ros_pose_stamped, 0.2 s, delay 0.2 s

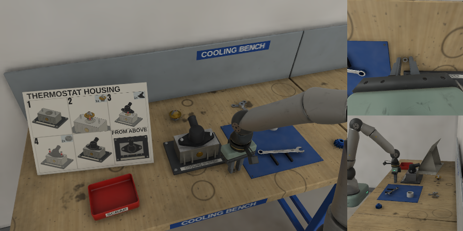R 394 113 867, 0 0 -100, -11 99 0, 21. Camera -142 477 1657, 73 -19 -66, -26 -96 -1
pose: {position: {x: 0.3941, y: 0.1129, z: 0.8673}, orientation: {x: 0.056, y: -0.998, z: 0.001, w: 0.001}}
gripper: {position: 0.0212}

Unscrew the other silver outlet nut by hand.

pose: {position: {x: 0.3980, y: 0.1332, z: 0.9124}, orientation: {x: -0.142, y: -0.990, z: 0.001, w: 0.000}}
